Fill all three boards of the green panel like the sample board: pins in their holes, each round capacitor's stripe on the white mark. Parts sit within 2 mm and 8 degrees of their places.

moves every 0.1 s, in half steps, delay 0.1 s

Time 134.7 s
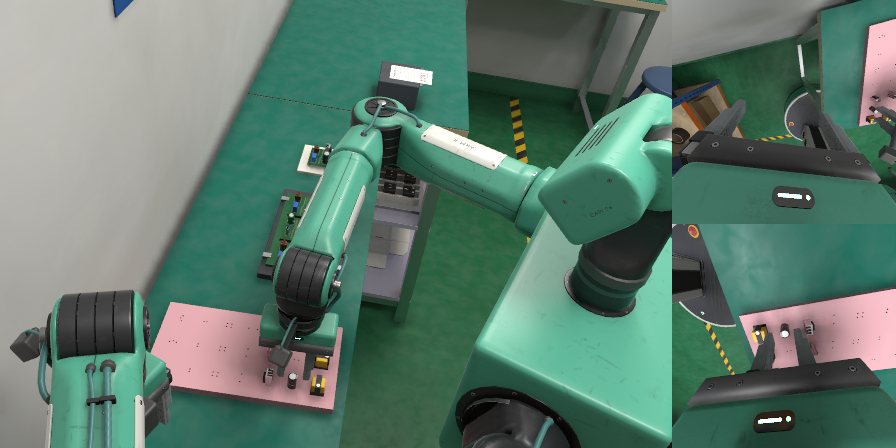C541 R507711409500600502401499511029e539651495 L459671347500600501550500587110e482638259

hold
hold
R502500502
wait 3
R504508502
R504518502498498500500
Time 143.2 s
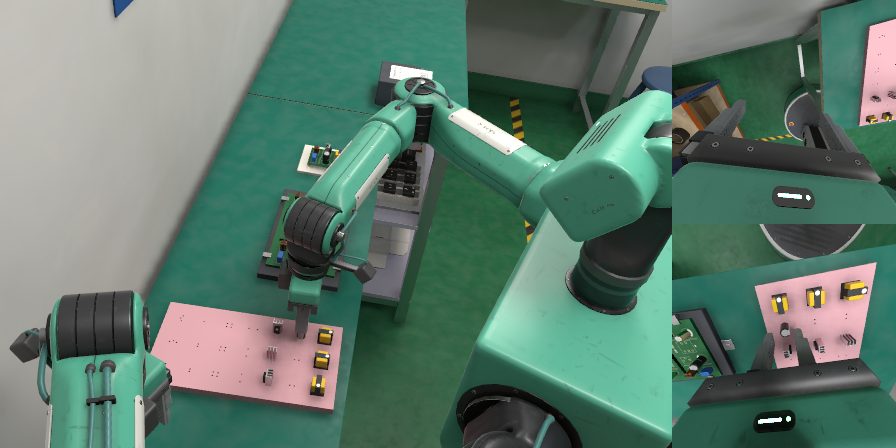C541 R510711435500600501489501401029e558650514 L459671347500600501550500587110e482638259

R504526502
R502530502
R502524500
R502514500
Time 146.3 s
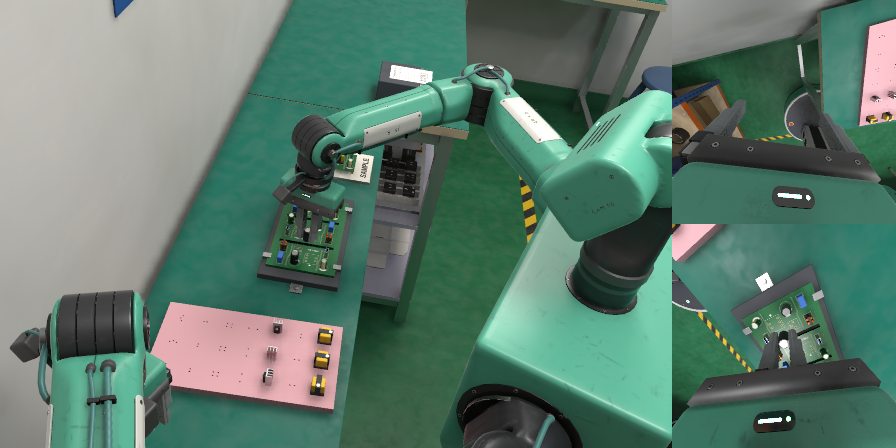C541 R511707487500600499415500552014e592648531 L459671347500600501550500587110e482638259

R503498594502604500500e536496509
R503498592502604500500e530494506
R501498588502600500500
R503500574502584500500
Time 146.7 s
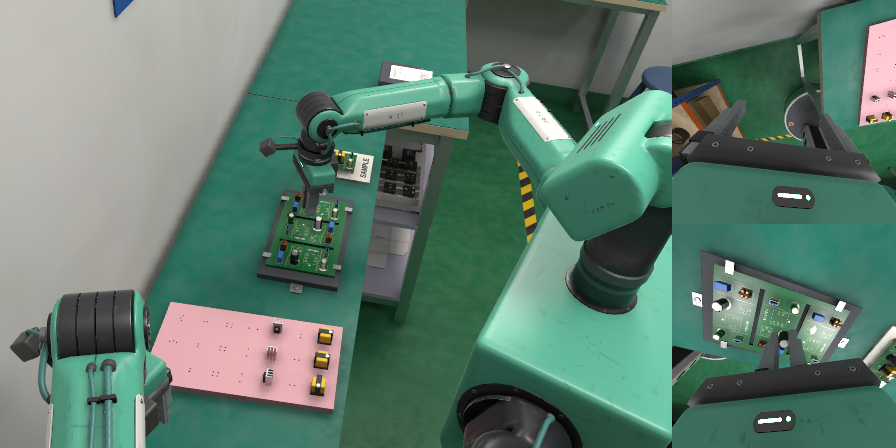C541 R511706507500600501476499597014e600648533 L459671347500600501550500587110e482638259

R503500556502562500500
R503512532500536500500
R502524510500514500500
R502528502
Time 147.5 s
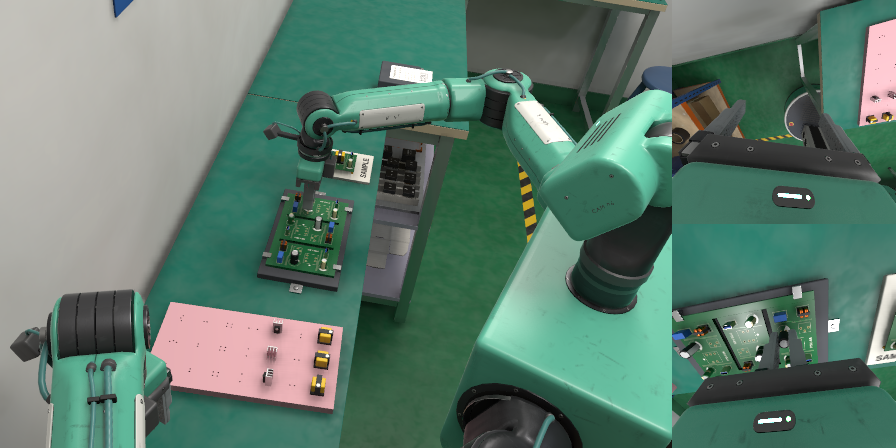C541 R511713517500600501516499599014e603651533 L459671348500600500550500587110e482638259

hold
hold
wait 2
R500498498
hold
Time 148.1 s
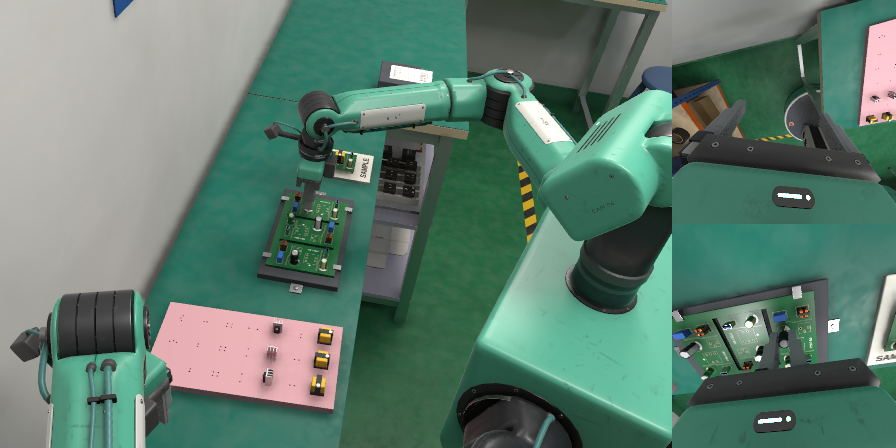C541 R511713517499600501516499599014e603651534 L459671347500600500550500587110e482638259

R500498498
hold
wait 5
R504502500
R504508500
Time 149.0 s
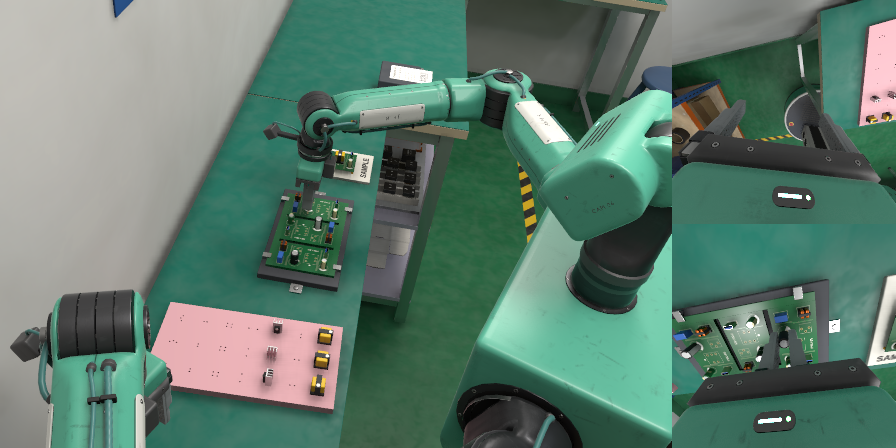C541 R511713517499600501516499599014e603651533 L459671347500600500550500587110e482638259

R504508500
R502506500
R502504498
R502504498
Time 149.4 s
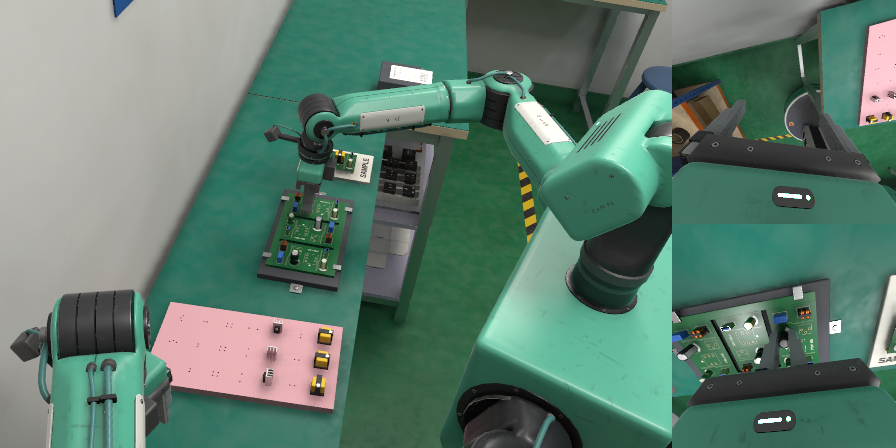C541 R511715517499600501516499599014e603651533 L459671347500600500550500587110e482638259

R502506500
R502506500
R502504500
hold
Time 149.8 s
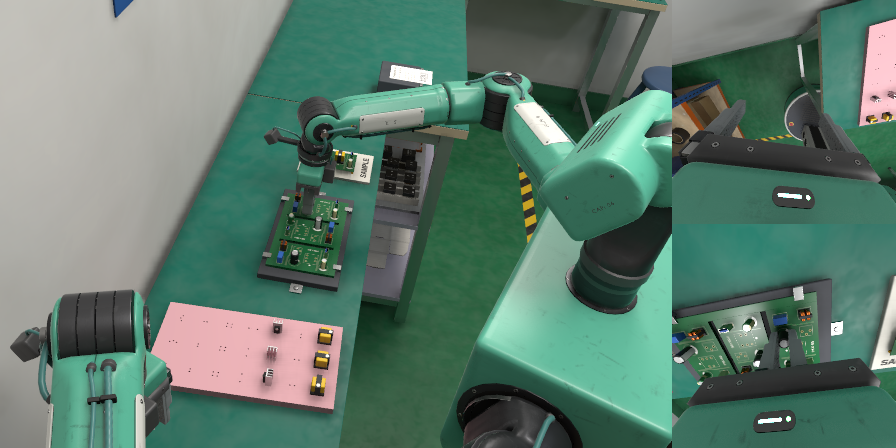C541 R511716517499600501516499599014e603652533 L459671347500600500550500587110e482638259

hold
R502500498500502500510
R502500498500502500508
R502498500500500500500
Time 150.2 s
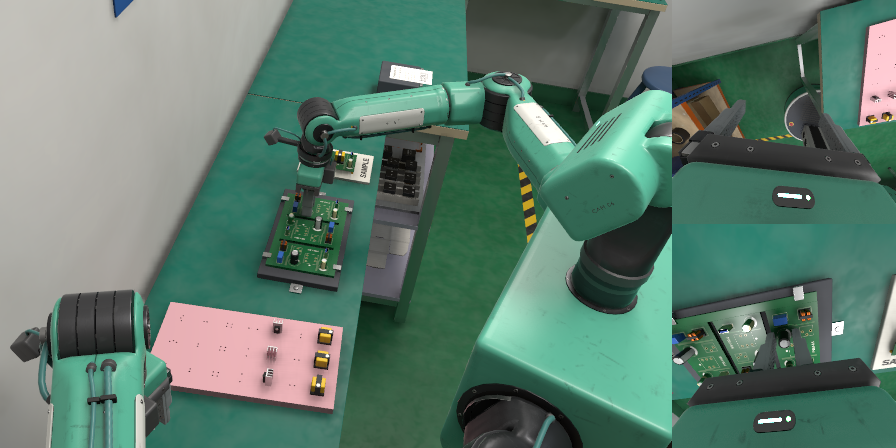C541 R511717517500600501516499599024e603652533 L459671347500600500550500587110e482638259

hold
R502490500
R502476500
R502464496
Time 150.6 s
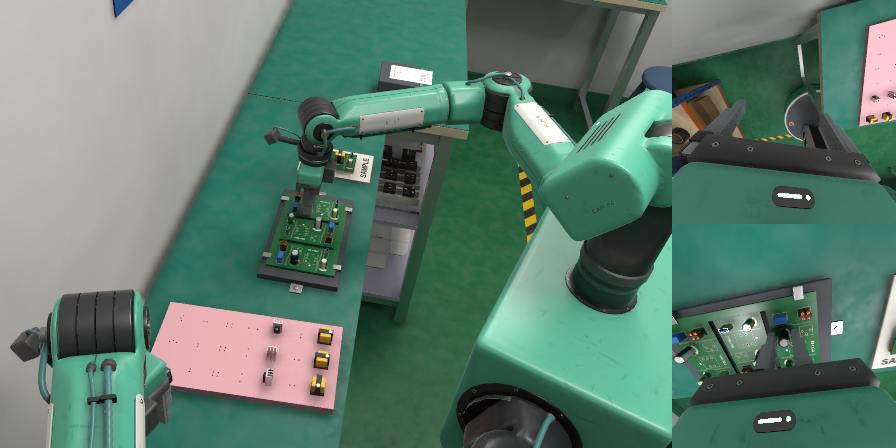C541 R512715517500600501516499599022e603652533 L459671348500600500550500587110e482638259

R500458492500504500500
R498466474500514500500e484480498
R493482442500530500500
R489494410500548500507
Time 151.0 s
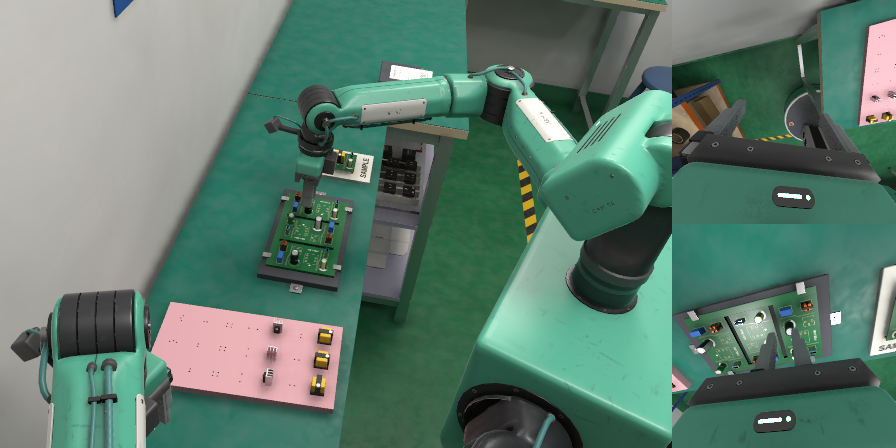C541 R511708513500600501523499597022e603649533 L460671348500600500550500587110e482638259

R484498386500562500500
R482498370498570500500
R482498366498572500500
R482498368498572500500e416500471
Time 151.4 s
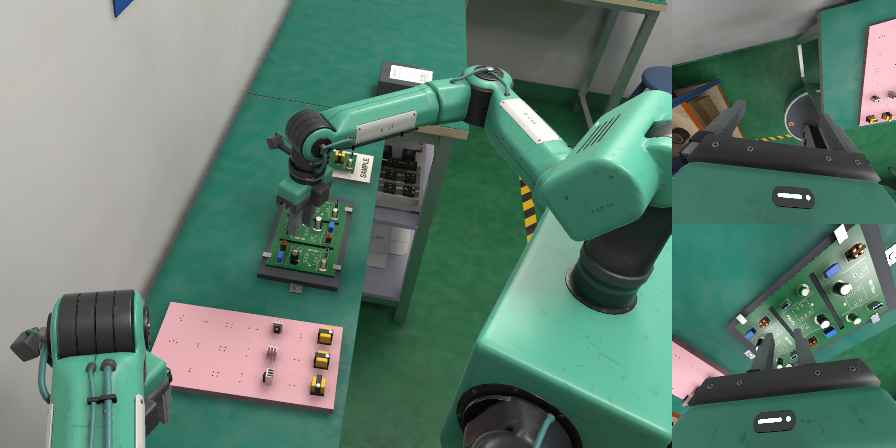C541 R508708492500600501559499581029e592649531 L459671347500600500550500587110e482638259

R482498368500574500500
R482498368500574500500
R482498368498572500500
R484500374498570500500
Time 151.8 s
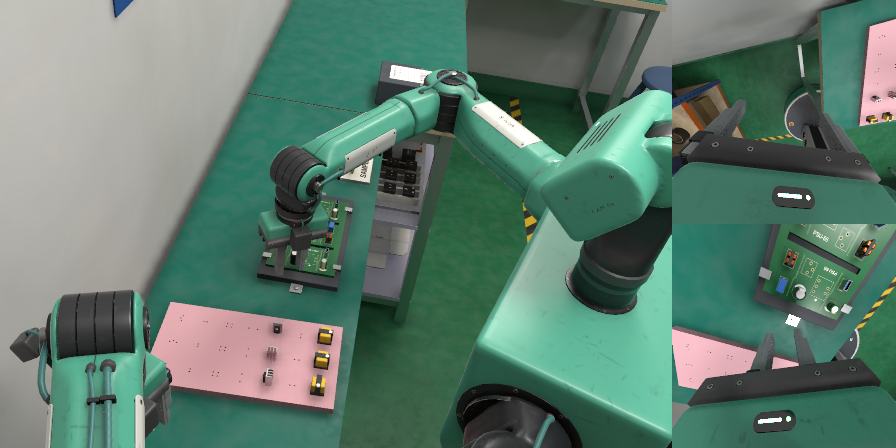C541 R502708460500600502594500533029e573649524 L459671347500600500550500587110e482638259

R486502388500562500500
R491506414500548500500
R495510450498530500500e464506471
R500510480498514500500
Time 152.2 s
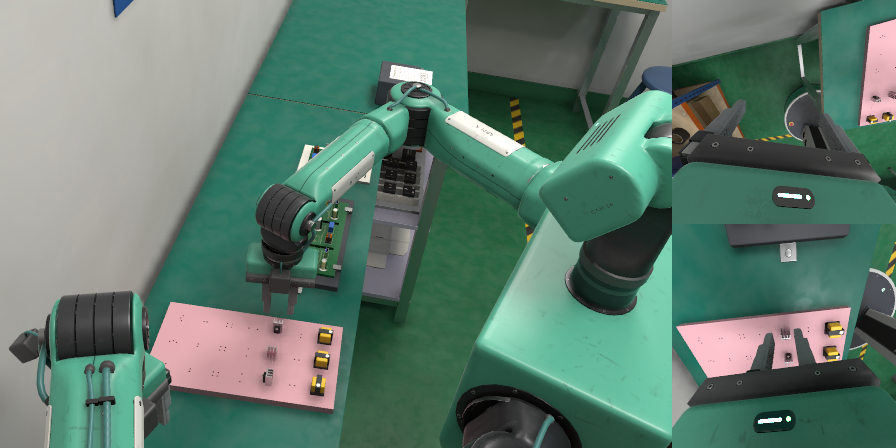C541 R499709438500600502600500493029e556651513 L459671347500600501550500587110e482638259

R502506494
hold
hold
hold
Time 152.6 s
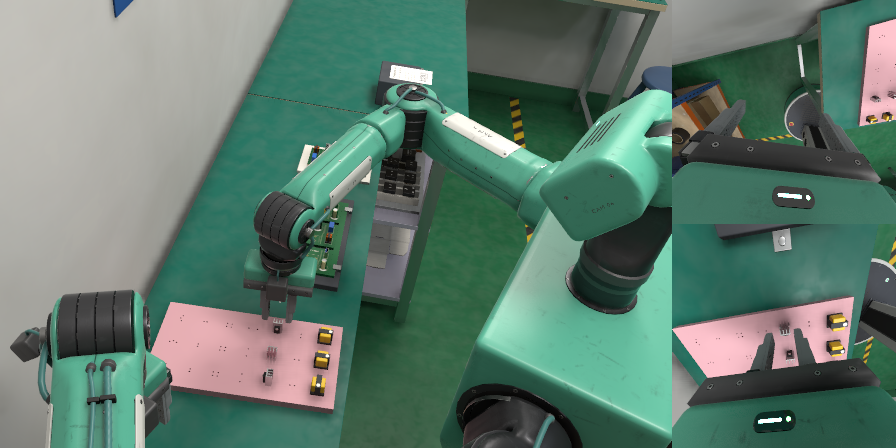C541 R499711437500600501599500490029e554652511 L459671347500600500550500586110e482637259

hold
hold
R504498504
hold
hold
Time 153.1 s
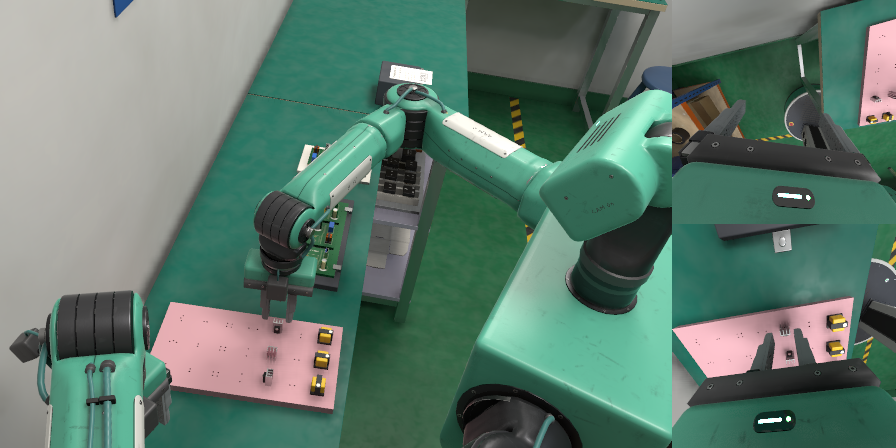C541 R499710437500600501599500490029e554652511 L459671347500600501550500587110e482637259

R502498500
hold
R502500500
R502508500
R502518500
R502526500
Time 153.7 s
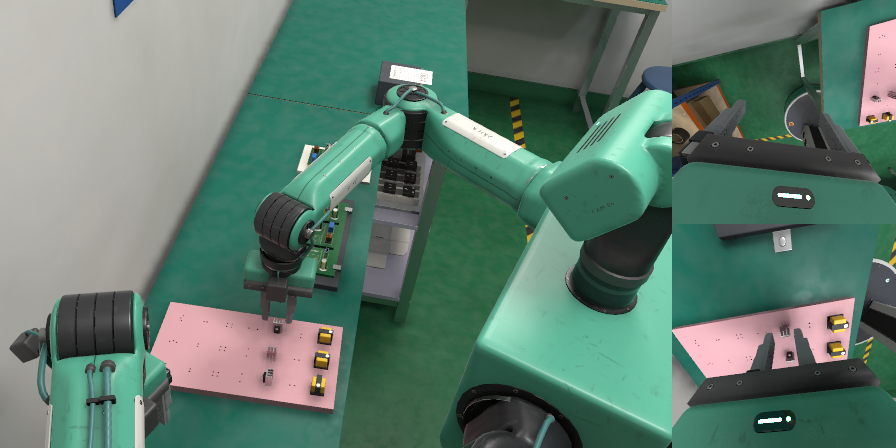C541 R499712437500600501599500490029e554652511 L459671347500600501550500587110e482637259

R502530500
R502524500
R504514500
hold
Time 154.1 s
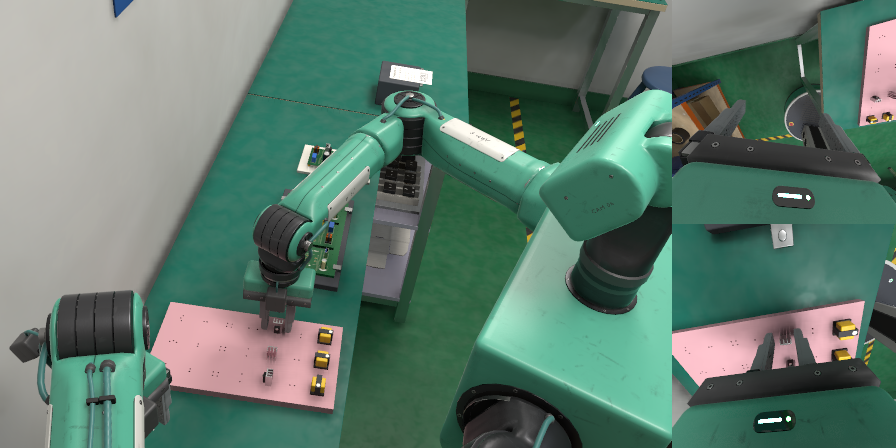C541 R499717437500600501599500490029e554655511 L459671347500600501550500587110e482637259

hold
R502500502500500502471
hold
hold
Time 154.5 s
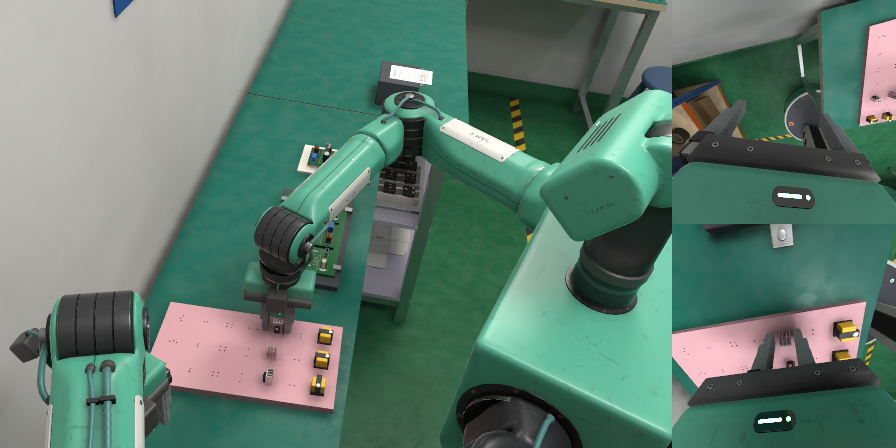C541 R499718437500600501599500490018e554656511 L459671347500600501550500587110e482637259

R500498500
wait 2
R502486500
R502470500
R502452502
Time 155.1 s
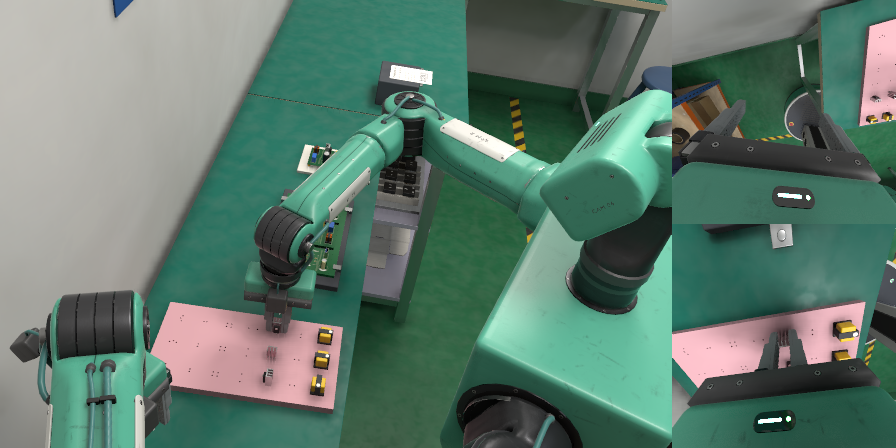C541 R499717437500600501599500490015e554655511 L459671347500600501550500587110e482637259

R502442506500498500500
R504456520500490500500
R509478542500480500500
R513494574500464500500
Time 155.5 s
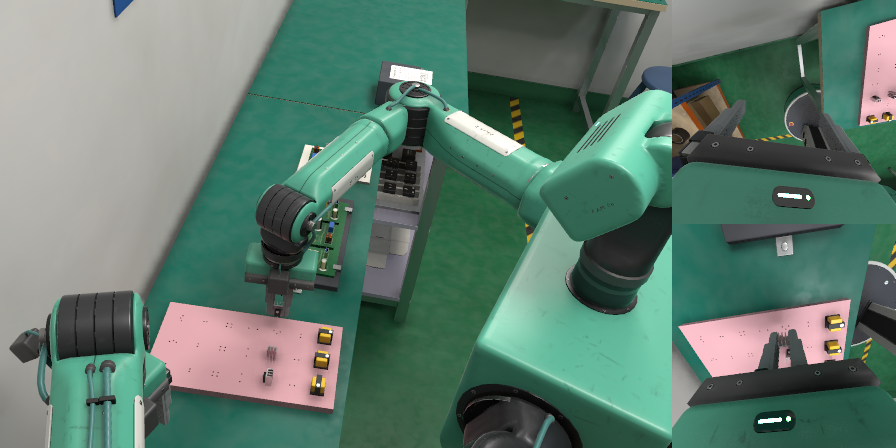C541 R499707439500600501600500493015e556650512 L459671347500600501550500587110e482637259

R518498602500452500500
R520500618500444500500
R520498624500438500500e585490547
R520498624500436500500
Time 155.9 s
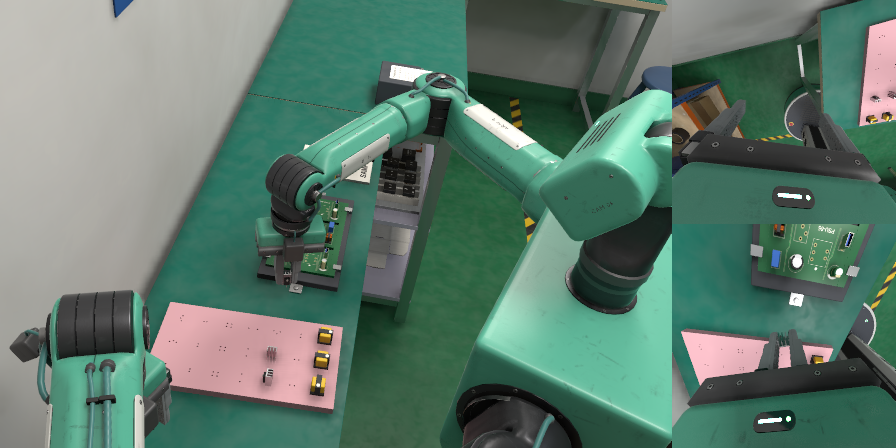C541 R502707459500600501597500526015e570650522 L459671347500600501550500587110e482637259

R520498626502436500500
R522500628502438500500
R522500628502438500500
R520498624500436500500
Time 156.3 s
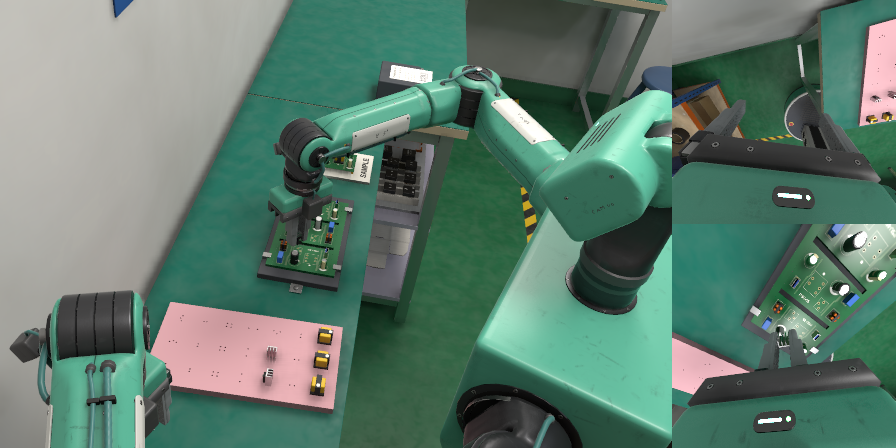C541 R506707486500600501575499566015e588649530 L459671347500600501550500587110e482638259

R520498624500436500500
R520498622502438500500e548492511
R518500612502444502500
R513498586502456502500
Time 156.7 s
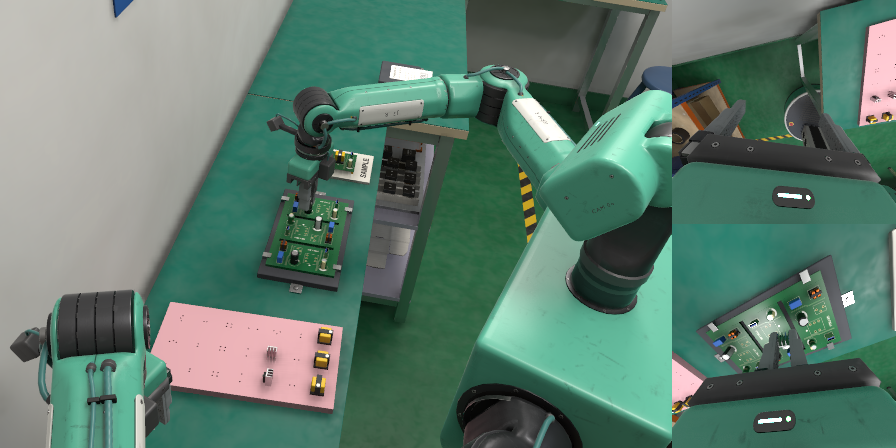C541 R511707512501600500538499593015e601648533 L459671347500600501550500587110e482638259

R511502556502470500500
R504512526502484500500
R502524508
R502528500
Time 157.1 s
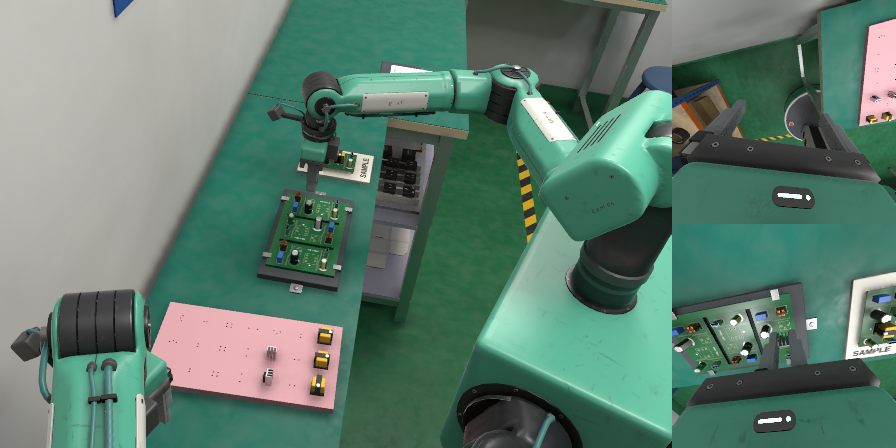C541 R513708526500600501515499599015e605649534 L460671348500600500550500587110e482638259

R502522498
R502512498
hold
hold
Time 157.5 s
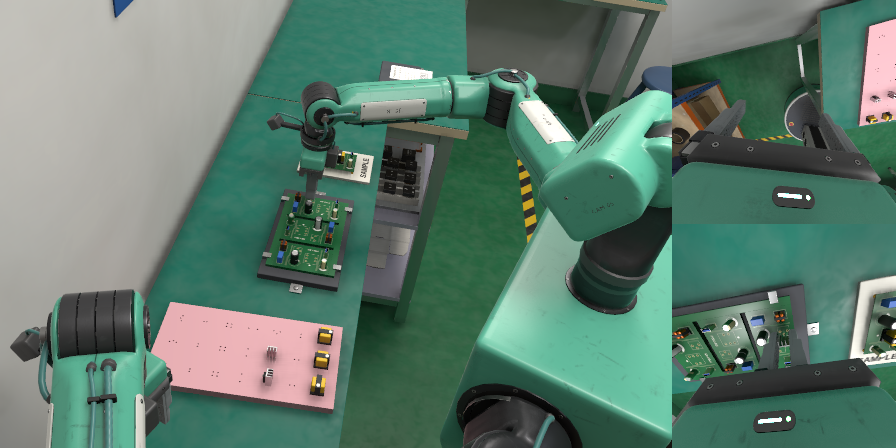C541 R513713526500600501514499599015e605650534 L459671348500600500550500587110e482638259

hold
hold
hold
R500498498
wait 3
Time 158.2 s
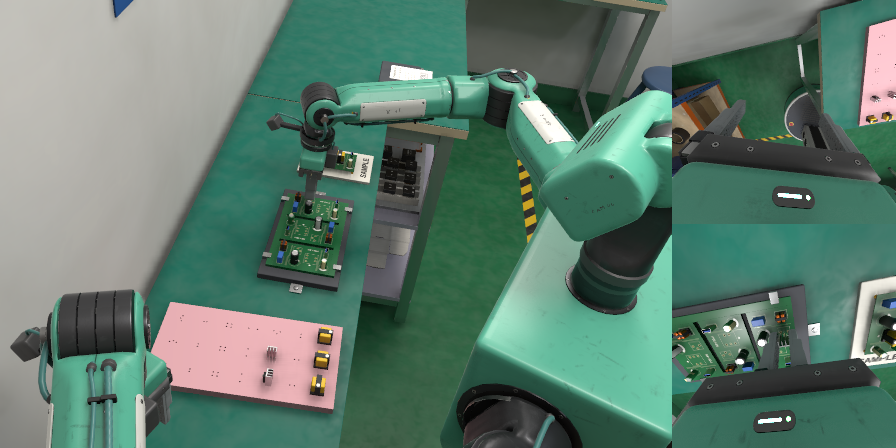C541 R512713526500600501515499599015e605650534 L460671348500600500550500587110e482638259

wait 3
R502504500
R502508500
R502508500
R502506500
R502504500
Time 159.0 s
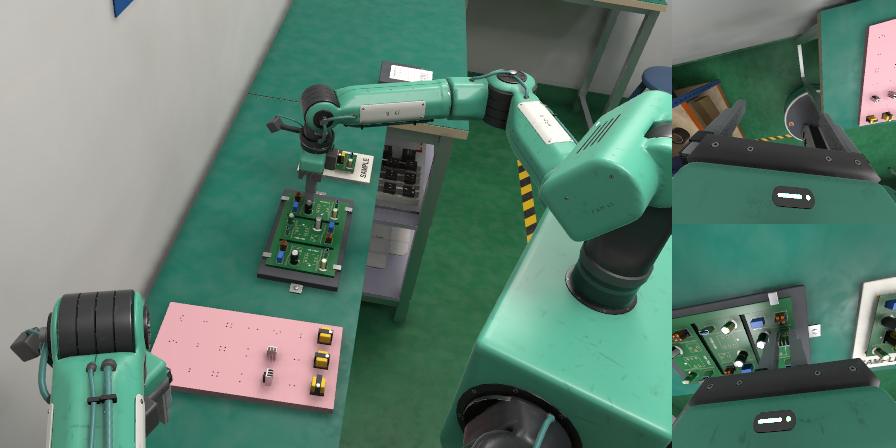C541 R512714526500600501515499599015e605651534 L459671348500600500550500587110e482638259

R502504500
R502506498
R502506498
R502504500
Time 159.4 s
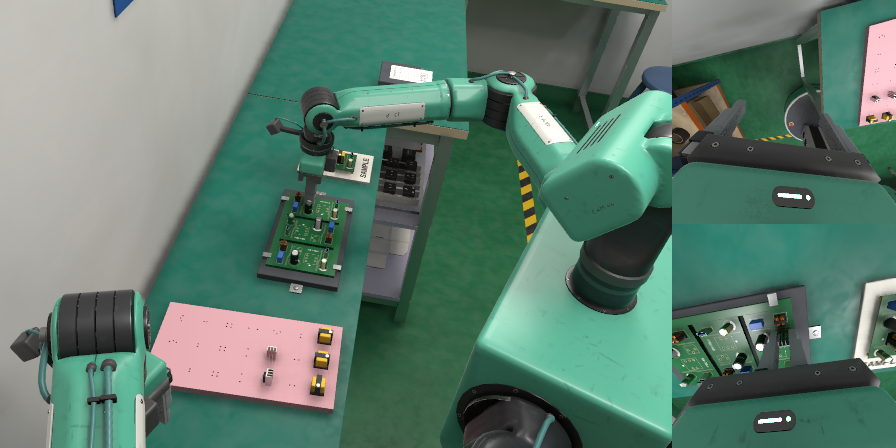C541 R512716526500600501515499599015e605652534 L460671347500600500550500587110e482638259

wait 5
R502500500
hold
hold
R502500500500500500510
R502500500500500500507
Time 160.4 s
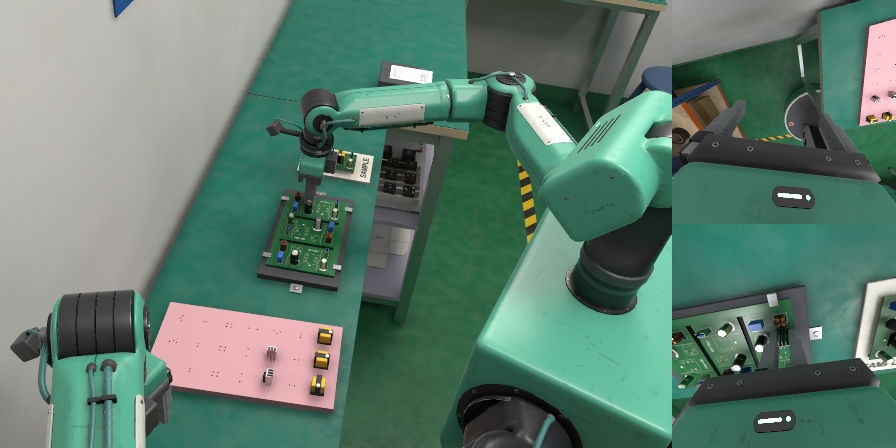C541 R512716526500600501515499599015e605652534 L460671347500600500550500587110e482638259

hold
R502498498
R502490498
R502478500
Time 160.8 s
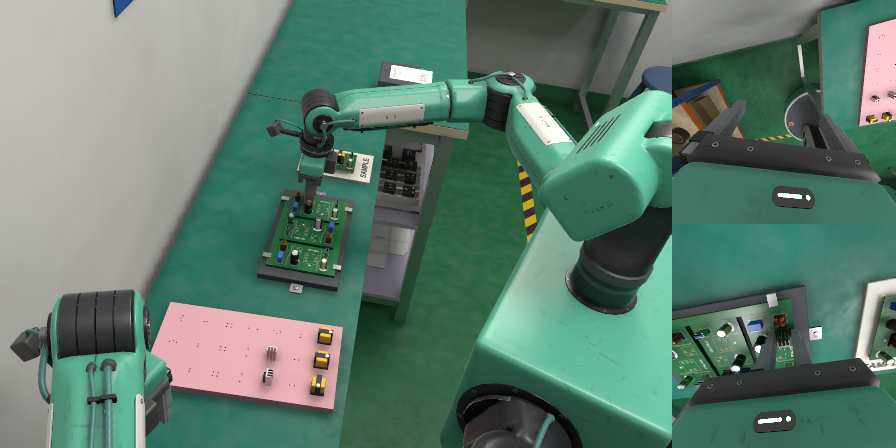C541 R512717526500600501515499599022e605652534 L459671348500600500550500587110e482638259

R502466498
R502458494500498500500
R498462476500490500500
R495480450500476500500
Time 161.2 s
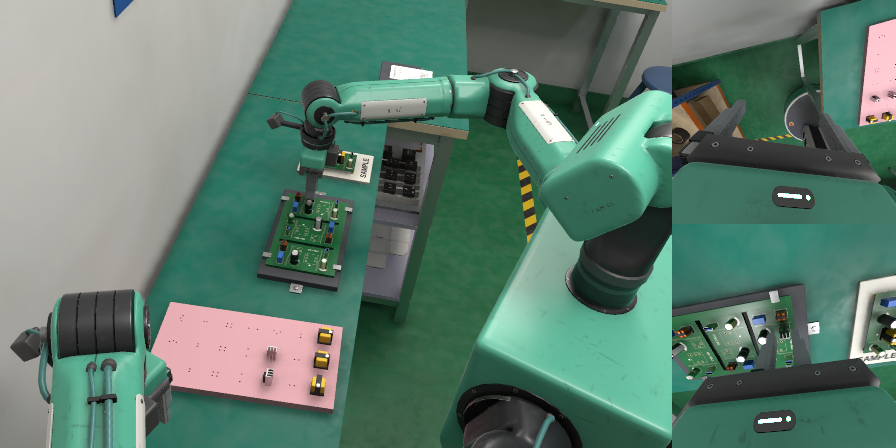C541 R512710525500600501514499599022e605650534 L460671348500600500550500587110e482638259

R491494418500464500507
R486498392498452500500e456494493
R484498374498444498500
R484498370500442500500
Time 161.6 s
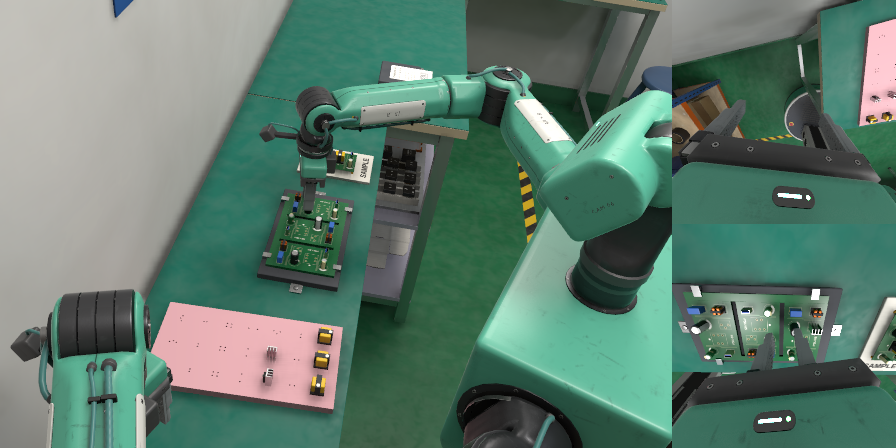C541 R510708509500600501489499599029e600649533 L460671348500600500550500587110e482638259

R484500372500444500500
R484498372500444500500
R484498370498444500500
R484498372498444500500e415500465
